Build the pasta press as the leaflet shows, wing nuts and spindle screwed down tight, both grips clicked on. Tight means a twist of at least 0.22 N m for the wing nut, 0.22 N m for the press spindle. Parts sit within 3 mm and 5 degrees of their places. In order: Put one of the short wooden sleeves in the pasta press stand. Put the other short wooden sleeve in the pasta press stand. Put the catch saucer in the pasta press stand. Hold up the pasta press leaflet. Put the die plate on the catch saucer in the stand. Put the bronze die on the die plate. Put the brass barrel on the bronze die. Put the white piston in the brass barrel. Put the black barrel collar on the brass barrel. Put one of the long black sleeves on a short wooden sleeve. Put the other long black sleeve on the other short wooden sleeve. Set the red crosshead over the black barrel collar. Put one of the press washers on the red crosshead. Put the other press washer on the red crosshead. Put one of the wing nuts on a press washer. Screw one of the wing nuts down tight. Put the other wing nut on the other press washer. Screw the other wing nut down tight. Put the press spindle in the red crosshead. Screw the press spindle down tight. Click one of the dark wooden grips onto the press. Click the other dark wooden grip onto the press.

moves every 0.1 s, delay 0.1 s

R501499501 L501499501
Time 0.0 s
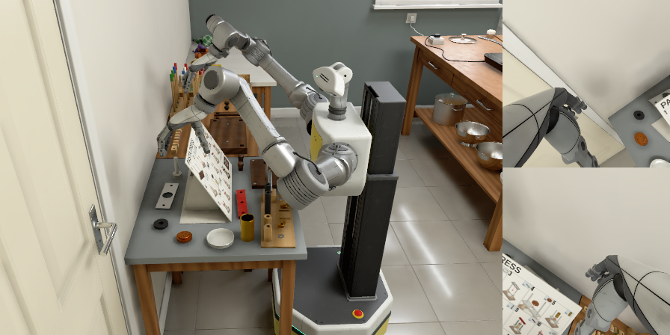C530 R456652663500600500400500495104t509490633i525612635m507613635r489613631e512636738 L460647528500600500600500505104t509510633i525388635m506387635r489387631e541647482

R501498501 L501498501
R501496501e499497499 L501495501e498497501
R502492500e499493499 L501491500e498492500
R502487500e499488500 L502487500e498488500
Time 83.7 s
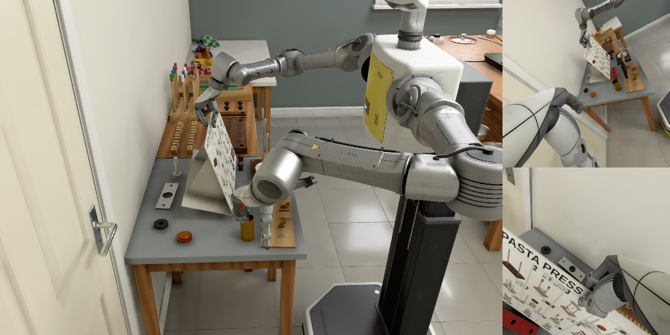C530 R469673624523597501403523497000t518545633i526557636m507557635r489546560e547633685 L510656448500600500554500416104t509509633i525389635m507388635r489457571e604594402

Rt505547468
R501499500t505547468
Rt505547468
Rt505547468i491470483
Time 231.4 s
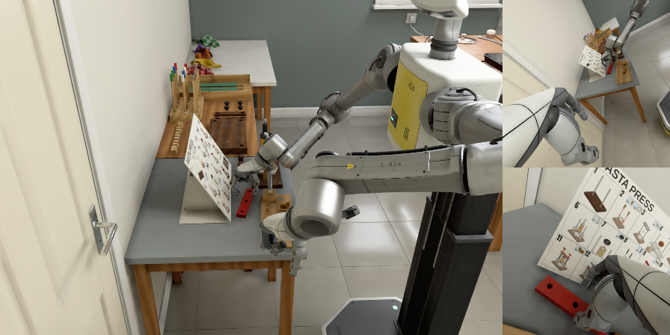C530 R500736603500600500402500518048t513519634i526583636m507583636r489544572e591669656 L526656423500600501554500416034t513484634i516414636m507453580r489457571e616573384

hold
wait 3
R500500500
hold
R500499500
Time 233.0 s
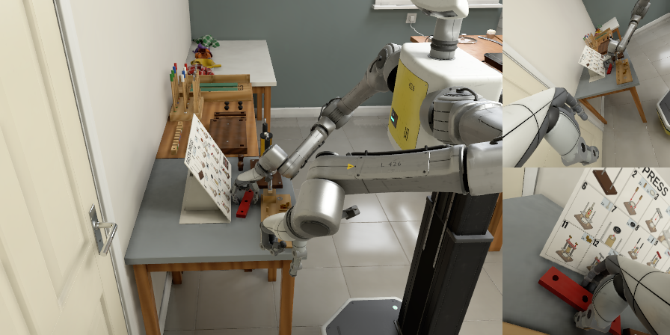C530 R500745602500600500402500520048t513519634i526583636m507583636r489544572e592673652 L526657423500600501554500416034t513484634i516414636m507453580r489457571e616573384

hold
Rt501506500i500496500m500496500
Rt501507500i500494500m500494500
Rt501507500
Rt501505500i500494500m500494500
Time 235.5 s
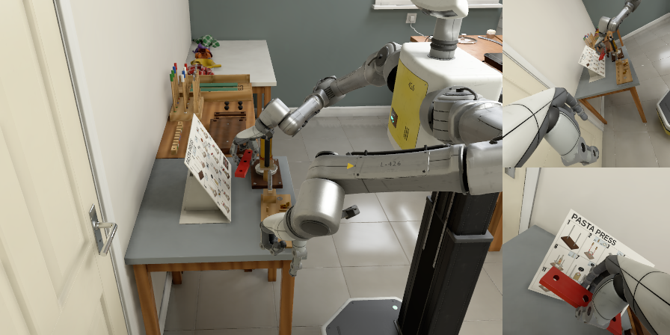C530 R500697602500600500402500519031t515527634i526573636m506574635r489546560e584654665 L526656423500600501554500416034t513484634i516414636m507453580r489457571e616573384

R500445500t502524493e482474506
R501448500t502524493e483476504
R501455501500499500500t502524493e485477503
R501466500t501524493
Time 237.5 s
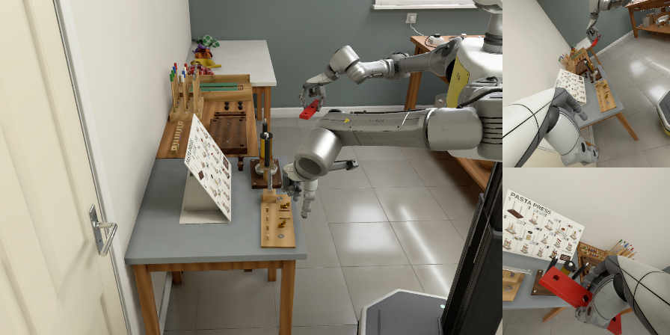C530 R570666653500600500412500547031t515527634i526573636m507574635r489546560e656639693 L540656474500600500526500403034t513484634i516414636m507453580r489457571e613573408

Rt501524493 B487496486
Rt501524493
Rt501524493
Rt501524493
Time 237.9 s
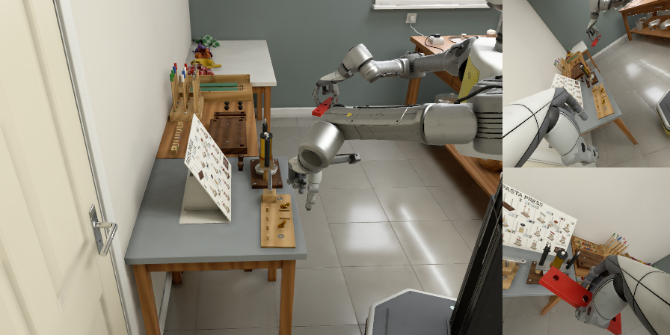C530 R579667658500600500414500551031t515527634i526573636m507574635r489546560e672639694 L542656480500600500522500403034t513484634i516414636m507453580r489457571e613573413

Rt501524493
Rt501524493
Rt501524493
Rt501524493
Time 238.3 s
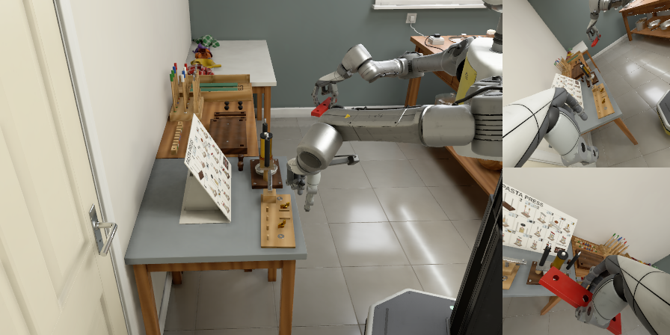C530 R579666657500600500414500551031t515527634i526573636m507574635r489546560e672639694 L542656480500600500522500403034t513484634i516414636m507453580r489457571e613573412

Rt501524493
Rt501524493
Rt501524493
R498499500500499500500t501524493
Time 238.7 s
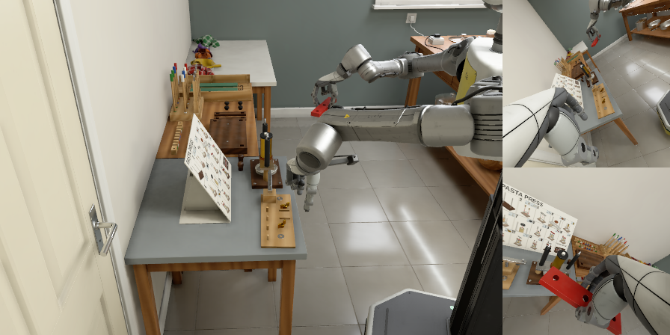C530 R578667657500600500414500551031t515527634i526573636m507574635r489546560e672639694 L541657480501600500522500403034t513484634i516414636m507453580r489457571e613573412

R488501500500497500500t501524493
R475504500500493500500t501524493
R462507500500489500500t501524493
R454509501500486501500t501524493
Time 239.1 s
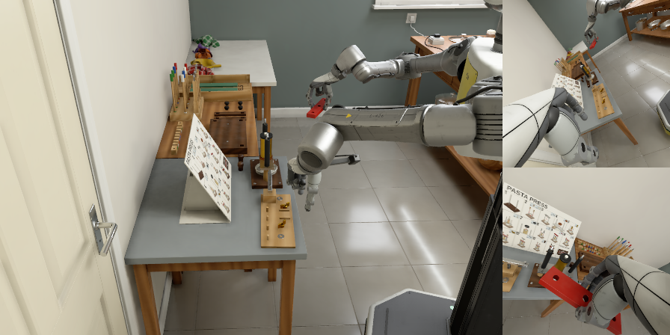C530 R571668657501600500411501545031t515527634i526573636m507574635r489546560e668639693 L542656480500600500522500403034t513484634i516414636m507453580r489457571e613573412

R450510500500485501500t501524493
R450509500500484501500t501524493
R451509500500483501500t501524493
R450509500500483502500t501524493
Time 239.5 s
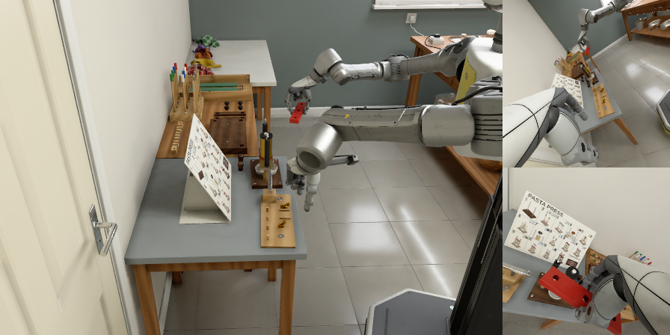C530 R551673657501600500403501524031t515527634i526573636m507574635r489546560e656640689 L542657480501600500522500403034t513484634i516414636m507453580r489457571e613573412

R449509500500483502500t501524493
R450509500500485502500t501524493
R453508500500487501500t501524493
R462509500500491501500t501524493
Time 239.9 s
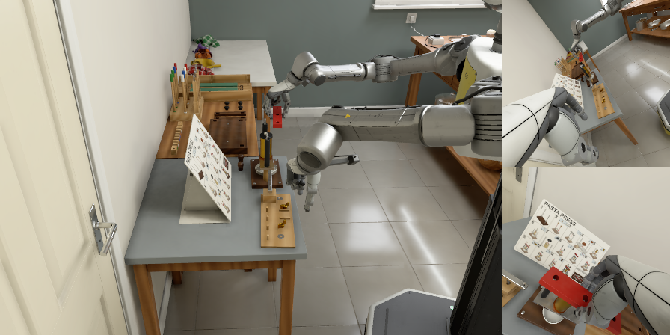C530 R530678657501600500400501502031t515527634i526573636m507574635r489546560e642638682 L542657480501600500522500403034t513484634i516414636m507453580r489457571e613573412

R477510500500495502500t501524493
R491510501t501524493
R498505501t501524493
R501500501t501524493
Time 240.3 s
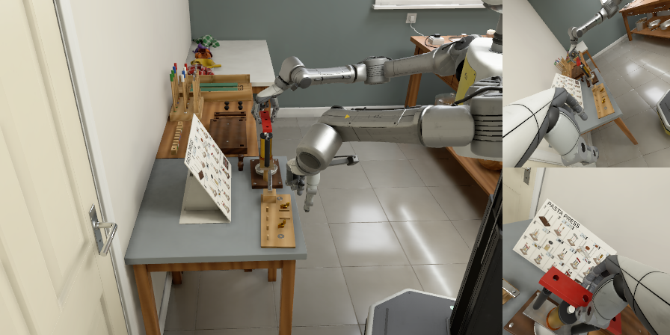C530 R520683657501600500400501495031t515527634i526573636m507574635r489546560e633638676 L541657480501600500522500403034t513484634i516414636m507453580r489457571e614573412

Rt501524493
Rt501524493
R502499501t501524493e498497500
R504501501500501501500t501524493
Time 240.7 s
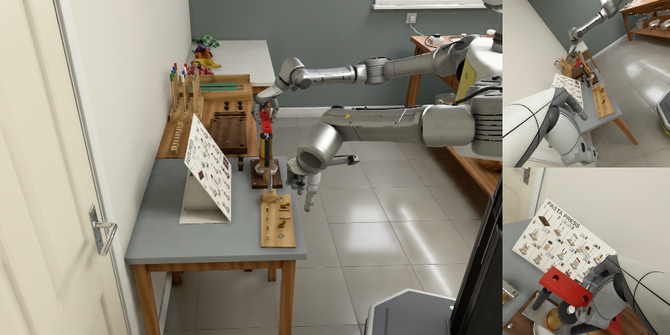C530 R520683657500600500400500495031t515527634i526573636m507574635r489546560e633638675 L542657480501600500522500403034t513484634i516414636m507453580r489457571e613573412

R504503502t501524493
R504507501t501524493
R502508500t501524493
R502508500t501524493
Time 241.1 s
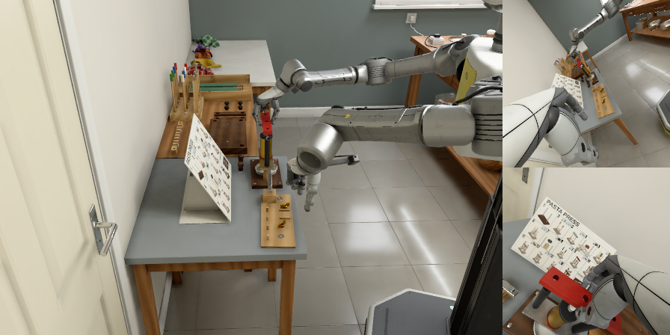C530 R521685657499600500400499496031t515527634i526573636m507574635r489546560e634639676 L542657480501600500522500403034t513484634i516414636m507453580r489457571e613573412

R501507500t501524493
R502508501t501524493
R502508500t501524493
R502508500t501524493
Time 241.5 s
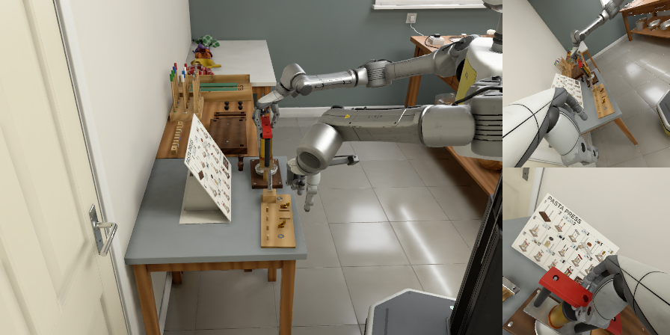C530 R521689657499600500400499496031t515527634i526573636m507574635r489546560e634641675 L542657480501600500522500403034t513484634i516414636m507453580r489457571e613573412

R501505500t501524493
R501502500t501524493
Rt501524493
Rt501524493
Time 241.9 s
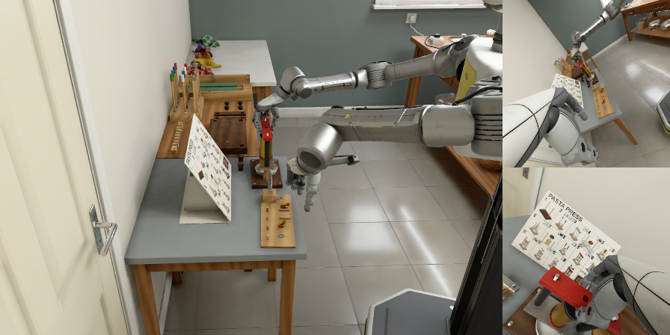C530 R521692657499600500400499496031t515527634i526573636m507574635r489546560e634642674 L542657480501600500522500403034t513484634i516414636m507453580r489457571e613573412

Rt501524493
Rt501524493
R502499501t501524493
R503499501t501524493
Rt501524493
Rt501524493
Rt501524493
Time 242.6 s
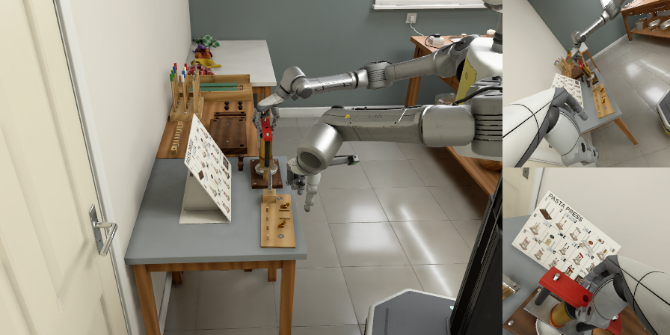C530 R521692657499600500400499496032t515526634i526574636m507574636r489546560e634643675 L542657480501600500522500403034t513484634i516414636m507453580r489457571e613573412

Rt501524493
Rt501519495i499490497m499491497
Rt500507499i499496499m500497499
Rt500499500i500501500m500501500
hold
Rt500499500i500501500
Ri500501500m500501500
Rt500498500i500502500m500502500
Rt499494500i500506500m500506500r500499503
Ri500506500m500506500r500499506
Rr500499507
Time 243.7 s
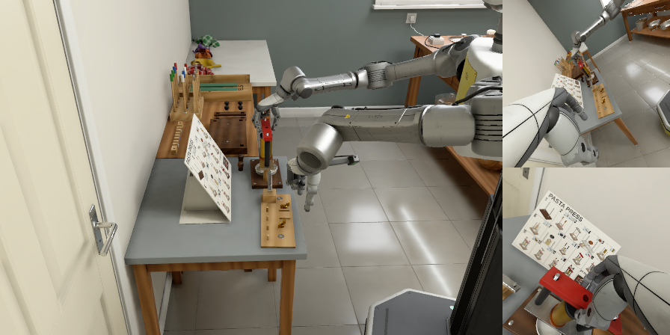C530 R521692657499600500400499496042t514521634i526579636m507579636r489546562e634643675 L542657480501600500522500403034t513484634i516414636m507453580r489457571e613573412

Rt500499500r500499506
Rr500499505
Rr500499504
hold
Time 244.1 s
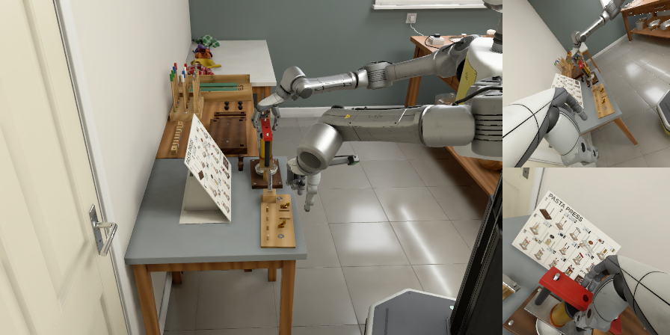C530 R521692657499600500400499496047t513519634i526582636m507582636r489544569e634643675 L542657480501600500522500403034t513484634i516414636m507453580r489457571e613573412

hold
R502492500
R502484500
R501476501
R501473501
